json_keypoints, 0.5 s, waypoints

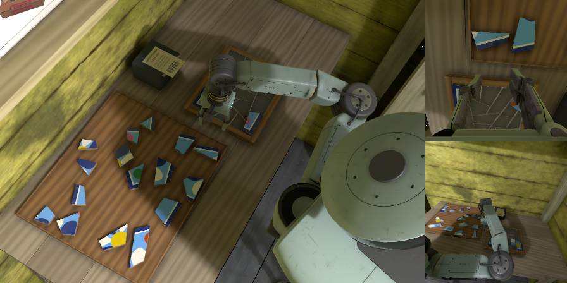R 613 -116 72, 0 -1 -100, 93 37 0, 56. Base. Camera 172 477 1267, 29 -39 -87, -70 -71 9
{"arm": {"points": [613.6, -115.4, 191.9, 578.4, -130.4, 72.1, 648.6, -102.0, 71.8]}, "base": [0.0, 0.0, 0.000]}

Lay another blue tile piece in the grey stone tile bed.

{"arm": {"points": [608.9, 73.2, 181.9, 579.9, 48.5, 62.0, 637.6, 97.5, 61.8]}, "base": [0.0, -0.1, 0.000]}
